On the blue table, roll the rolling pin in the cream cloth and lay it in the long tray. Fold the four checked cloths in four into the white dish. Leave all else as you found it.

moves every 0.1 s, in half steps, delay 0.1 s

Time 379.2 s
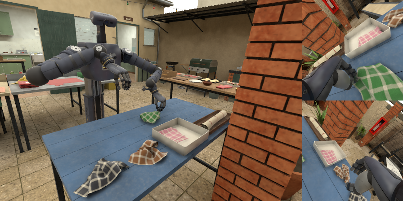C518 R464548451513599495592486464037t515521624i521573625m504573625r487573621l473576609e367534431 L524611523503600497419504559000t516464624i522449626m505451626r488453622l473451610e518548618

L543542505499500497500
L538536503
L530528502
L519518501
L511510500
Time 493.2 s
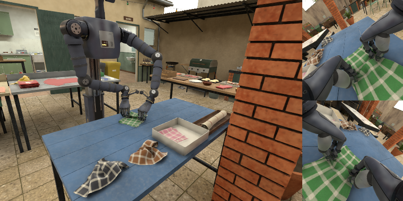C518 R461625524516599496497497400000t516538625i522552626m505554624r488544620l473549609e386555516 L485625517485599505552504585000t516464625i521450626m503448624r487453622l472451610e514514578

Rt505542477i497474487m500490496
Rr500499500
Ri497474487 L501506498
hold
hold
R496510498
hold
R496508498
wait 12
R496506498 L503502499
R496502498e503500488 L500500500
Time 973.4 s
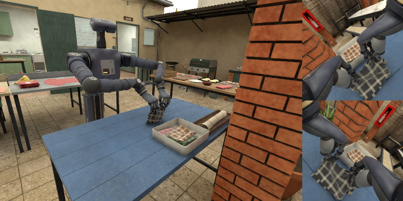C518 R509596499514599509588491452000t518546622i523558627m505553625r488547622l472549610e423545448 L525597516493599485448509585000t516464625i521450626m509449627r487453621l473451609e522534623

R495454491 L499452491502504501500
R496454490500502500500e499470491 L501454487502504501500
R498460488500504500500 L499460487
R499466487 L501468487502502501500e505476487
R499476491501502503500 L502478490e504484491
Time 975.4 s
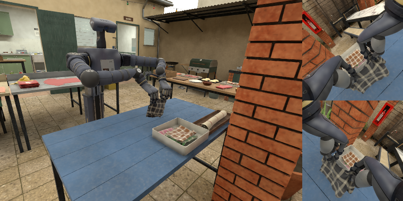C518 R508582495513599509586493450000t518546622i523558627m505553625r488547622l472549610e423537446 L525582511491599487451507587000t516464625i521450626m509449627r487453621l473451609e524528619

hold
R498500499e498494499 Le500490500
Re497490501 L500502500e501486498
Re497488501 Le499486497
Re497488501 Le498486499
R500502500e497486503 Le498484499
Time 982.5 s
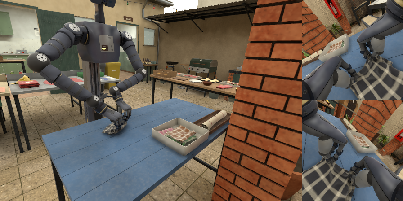C518 R456617464513598515599487497000t518546622i523558627m505553625r488547622l472549610e369521440 L462617486503598481416512553000t516464625i521450626m509449627r487453621l473451609e483547573

R523510492 L529510493
R515504495 L517504496
L509502499
R503500499
hold
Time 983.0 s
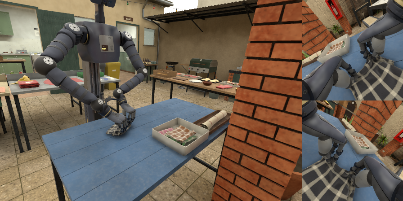C518 R460619463514598515599486497000t518546622i523558627m505553625r488547622l472549610e372522441 L467619485503598480416514552000t516464625i521450626m509449627r487453621l473451609e484546572

hold
hold
Rt501522487i497481491m499495496r499505501l499505500
Rt498499498i498498497m499508499r499516501l498515501
Rt497478502i498514499m499515500r499524500l499521501
Rt497473503i498516499m500520501r500520500l501520499
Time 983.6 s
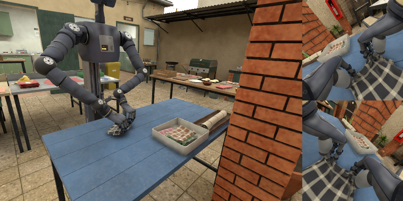C518 R460619463514598515599486497014t516535623i521565625m504564625r486567622l471567611e372523441 L467619485503598480416514552000t516464625i521450626m509449627r487453621l473451609e484546572

Rt498475503i499515500m500515501r501509499
Rt499490501i500506500r501505499l501507499
Rt500498500i500501500m500502500
hold
Ri500499500
hold
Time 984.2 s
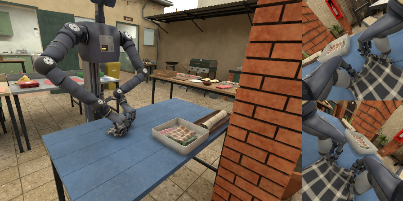C518 R460619463514598515599486497040t515519624i521574625m504574625r487575621l472577609e372522441 L467619485503598480416514552000t516464625i521450626m509449627r487453621l473451609e484546572

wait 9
R499490502
R499478502
R500462500
R500454500
R496464498499508502500
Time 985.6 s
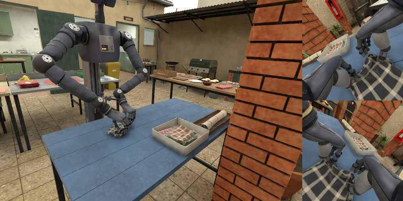C518 R460611463514598515599486497040t515519624i521574625m504574625r487575621l472577609e371517438 L467619485503598480416514552000t516464625i521450626m509449627r487453621l473451609e484546572

R493480495498516504500
R484490487496522505500e486494498
R478496480495526507500e481496499
R473498476495528507500
R473500478495528507500
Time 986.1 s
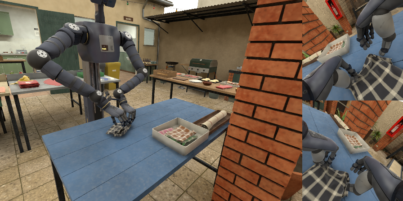C518 R456609459512599509597490479040t515519624i521574625m504574625r487575621l472577609e366515437 L467619485503598480416514553000t516464625i521450626m509449627r487453621l473451609e484546572

R475504481497526507500
R480508485497526507500
R481516488495528507500
R482522492496528505500
R483524495498524504500
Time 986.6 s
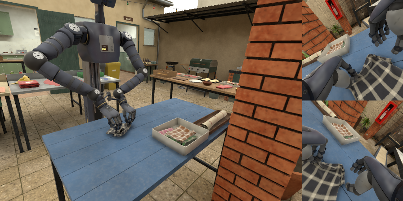C518 R449611454507600503589495454040t515519624i521574625m504574625r487575621l472577609e363519440 L467619485503598480416514552000t516464625i521450626m509449627r487453621l473451609e484546572

R486522496498518504500
R493516497498512504500
R496508498499506502500
R497504501
hold
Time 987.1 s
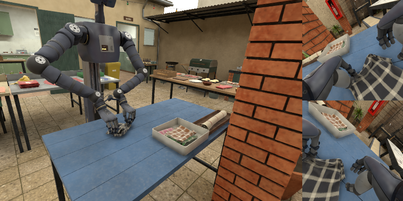C518 R447615453505600501582496443040t515519624i521574625m504574625r487575621l472577609e363522441 L467619485503598480416514552000t516464625i521450626m509449627r487453621l473451609e484546572

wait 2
Rt500503500i500499500r500497500l500497500
R500500500500496500500t501511498i500495499m500497499
R503502499500490500500t500504500i500499500m500499500
R501502498501484498500t501511498i500494499m500496499e503486493
R503504499503478499500t500499500i500500501m500500501
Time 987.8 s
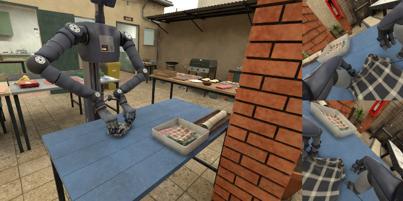C518 R447616453505600502585496448031t515526624i521571625m504573625r487572621l472574609e363520440 L467619485503598480416514552000t516464625i521450626m509449627r487453621l473451609e484546572

R503506497503474499500t499495501m500499501
R502508501503474499500
R502508501500474500500i500501500
R503510503497474501500
R505512504496474500500
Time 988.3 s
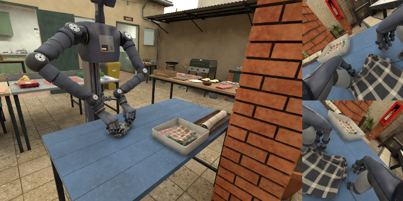C518 R447618453505600504595496470033t515523624i521571626m504571626r487572621l472574609e365518439 L467619485503598480416514552000t516464625i521450626m509449627r487453621l473451609e484546572

R506516507495474502500
R506518507495478502500
R504520506495488502500
R503520508
R501516507
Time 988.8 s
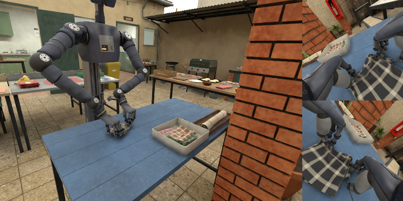C518 R449623455503600500599497488034t515523624i521571625m504571626r487572621l472574609e369520439 L467619485503598480416514552000t516464625i521450626m509449627r487453621l473451609e484546572

R500510504498500499500
hold
R500502500
hold
hold
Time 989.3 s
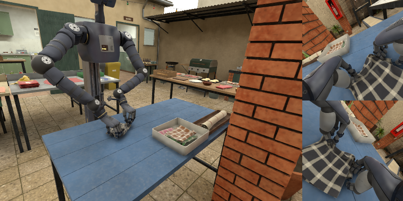C518 R449625455503600499599497488034t515523624i521571625m504571626r487572621l472574609e369521440 L467619485503598480416514552000t516464625i521450626m509449627r487453621l473451609e484546572

hold
R500502500
R500504500
hold
R499504502
hold
R500502500t501500500
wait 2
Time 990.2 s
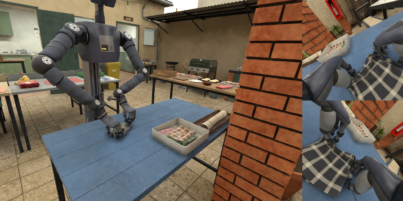C518 R449625455503600499599497488034t515522624i521571625m504571626r487572621l472574609e370522440 L467619485503598480416514552000t516464625i521450626m509449627r487453621l473451609e484546572

hold
Rt501504500i500495500m500495500r500496500l500496500
Rt501505500m500494500r500495500l500495500
Ri500494500m500494500r500495500l500495500
Rt500505500i500494500m500494500r500495500l500495500
Rt500505500i500494500m500494500r500495500l500495500
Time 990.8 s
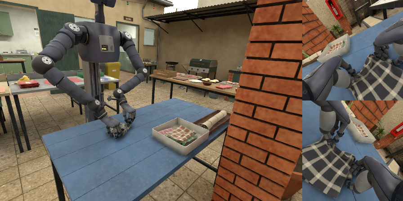C518 R449625455503600499599497488025t515525624i521566626m504565626r487566621l472569609e370521440 L467619485503598480416514552000t516464625i521450626m509449627r487453621l473451609e484546572

Rt500505500i500494500m500494500r500495500l501494500
Rt500506500i500494500m500494500r500495500l501494500
Rt500506500i500494500m500494500r500495500l500494500
Rt500506499i500493499m500494499r500495500l500495500
Rt500507499i500493499m500494499r500495500l500495500
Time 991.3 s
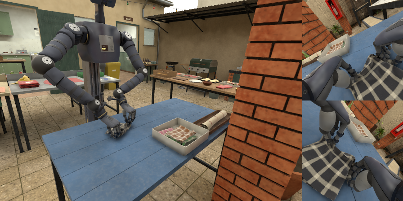C518 R449625456503600499599497488010t515531625i521557626m504555626r487558622l472559609e370522440 L467619485503598480416514552000t516464625i521450626m509449627r487453621l473451609e484546572

Ri500493499m500494499r500495500l500494500
Rt500505500i500494499m500495500r500495500l500494500
Rt500505500i500494499m500496500r500495500l500494500
R498504499t500505500i500495499r500495500
Rt500507500r500496500
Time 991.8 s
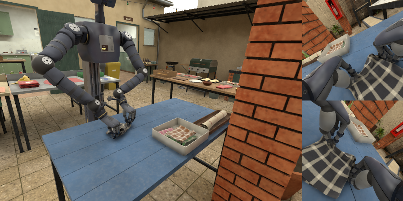C518 R449625456503600499599497488000t515537625i522550626m504548626r487550622l472550610e370522440 L467619485503598480416514552000t516464625i521450626m509449627r487453621l473451609e484546572

R498504499t501510497i499495498m501497498
R498502499t503525490i498486494m501492496
Rt505538479i497478489m501488493
Rt506542476i496478488m501487492
R500502500i495479489m501487493
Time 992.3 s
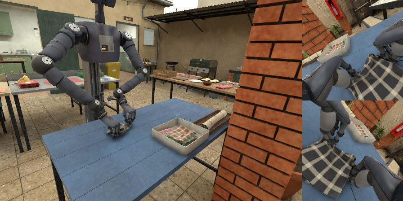C518 R449625456503600499599497488000t515539625i522548625m506548626r487547622l472549609e370522440 L467619485503598480416514552000t516464625i521450626m509449627r487453621l473451609e484546572

Ri496478488
hold
Ri496477488
R500504500
hold
hold
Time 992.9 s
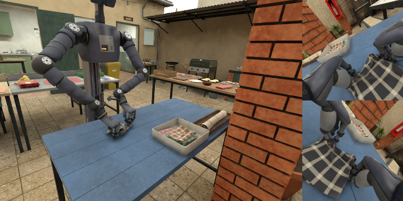C518 R449625456503600499599497488000t514541624i522549625m503547626r487547622l472549609e369522440 L467619485503598480416514552000t516464625i521450626m509449627r487453621l473451609e484546572

R500502500
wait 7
R500500500
R499500497
R495496496502500501500
R493494495
R490496498
R485498500
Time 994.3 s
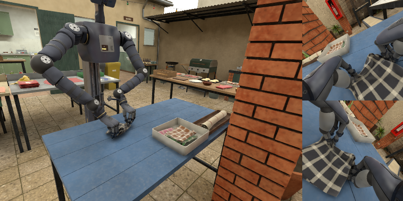C518 R447624455503600500599497488000t514541624i522549625m503547626r487547622l472549609e368520440 L467619485503598480416514552000t516464625i521450626m509449627r487453621l473451609e484546572

R480500502
R479500504
R481500505
R481500505
R482500506
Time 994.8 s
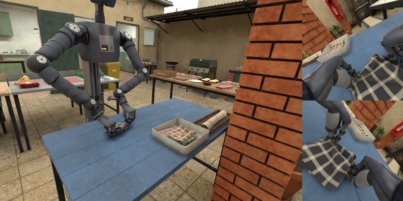C518 R442624456503600500599497488000t514541624i522549625m503547626r487547622l472549609e363520440 L467619485503598480416514552000t516464625i521450626m509449627r487453621l473451609e484546572

R483500508
R484500506
R488500503
R492500503
R497500503
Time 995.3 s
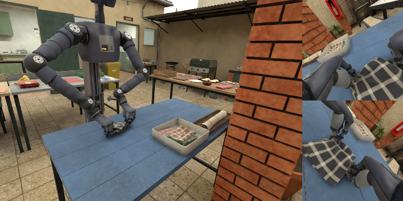C518 R438624457503600500599497488000t514541624i522549625m503547626r487547622l472549609e360520441 L467619485503598480416514552000t516464625i521450626m509449627r487453621l473451609e484546572

hold
hold
Rt506538478m502489493
Rt504527486i498486493m502496496r500505500l499504500
Rt502505497i499504499m500509499r500513501l499510501
Rt501487500i501515500m499516499r500516500l499517501
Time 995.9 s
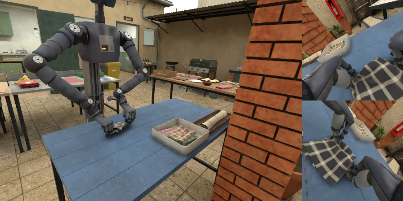C518 R438624458503600500599497488000t513543623i519552626m504551626r487553622l471554610e360520441 L467619485503598480416514552000t516464625i521450626m509449627r487453621l473451609e484546572

Rt502482502i503517501m500513499l500513500
Rt501482502i501514500m500511500r500508499l501506499
Rt500493501i500505500m500505501l501505499
Rt500499500i500500499m500502500r500503500
Rt500502500i500498500
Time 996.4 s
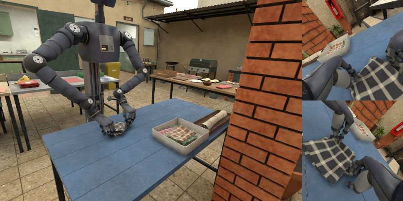C518 R438624457503600500599497488027t515525625i521568625m504567625r487567621l472569609e360520441 L467619485503598480416514552000t516464625i521450626m509449627r487453621l473451609e484546572

hold
R500500500
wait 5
R498494499t500492500i500508500m500508501r500508500l500508500
R495490496t500489500i500511500m500511501r500511500l500511500
R495482491m500509500
R496472490
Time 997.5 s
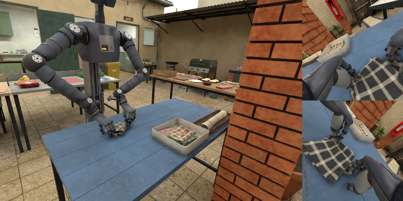C518 R438621456503600500599497488045t515517625i521577626m504577625r487578621l472580609e359518440 L467619485503598480416514552000t516464625i521450626m509449627r487453621l473451609e484546572

R501460492502498501500 L500500500500502500500
R510452496506498500500 L500500500500506500500
R522450500509498499500 L500500500500510500500
R530454506509498499500 L499500502500510500500
R533470510509498499500 L501500503500510500500
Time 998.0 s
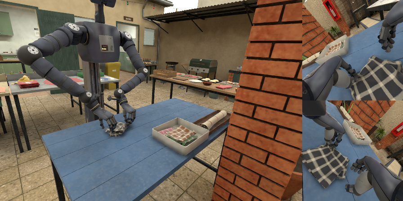C518 R443609456503600506599497490046t515516625i521578626m504578625r487578621l472580609e360509436 L466619485502598480420514558000t516464625i521450626m509449627r487453621l473451609e486545573

R536486513509496499500e539488490 L502500501500510500500
R540496519507496499500e546498494 L500500500500510500500
R545502521507498499500 L500500500500510500500
R541506522 L502500501500508500500
R534504517503500499500 L500498500500506500500
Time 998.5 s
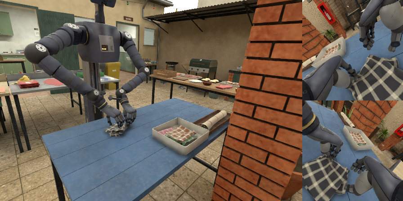C518 R453609461504599512600497492046t515516625i521578626m504578625r487578621l472580609e371509434 L467619485501598480425514565000t516464625i521450626m509449627r487453621l473451609e489544574

R522502514503500499500 L500498500500504500500
R512502507
R505502504
hold
hold
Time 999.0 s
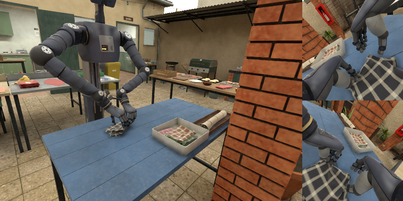C518 R456609463504599513600497492046t515516625i521578626m504578625r487578621l472580609e374510435 L467619485500598480426514566000t516464625i521450626m509449627r487453621l473451609e489544574

hold
R498500499500496500500t500507500i500495500m500495500r500495500l501495500
R496500498498494499500
R492500499497492497500t500506500i500494500m500495500r500495500l500496500
R487500499497486497500t500504500i500495500m500495500r500495500l500496500
R484500496494482498500t500507498i500496499m500498499l500496500
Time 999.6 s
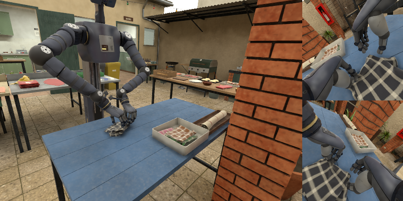C518 R454610463505599512600495499032t515523625i521571626m504571625r487572621l472575609e373509434 L467619485500598480426514566000t516464625i521450626m509449627r487453621l473451609e489544574

R484502496493478497500t500501500i500498500m500498500l500498500
R484504497493476497500t500506499i500496499m500499500l500498500
R486506498493476497500t500498501i500500501l500499500
R487506499493476495500i500501500
R489508500493476495500
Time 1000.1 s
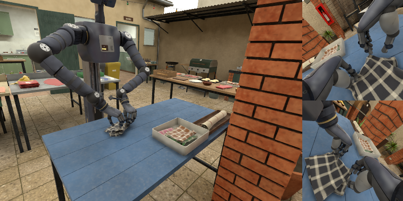C518 R450611462506600506597492522027t515526624i521568626m504569625r487570621l472571609e373507434 L467619485500598480426514566000t516464625i521450626m509449627r487453621l473451609e489544574

R490512502493478497500
R492518503493480497500
R493526501493484497500
R495532502494486498500
R497534503
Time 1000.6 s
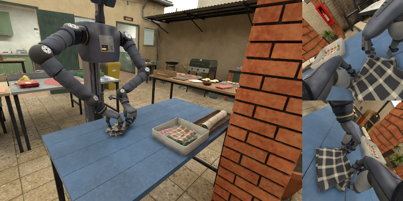C518 R448617462509600501592492539028t515525625i521569625m504569625r487570621l472571609e374511435 L467619485500598480426514566000t516464625i521450626m509449627r487453621l473451609e489544574

R499532502
R499526502
R499518502
R500512500498500499500
R500508500
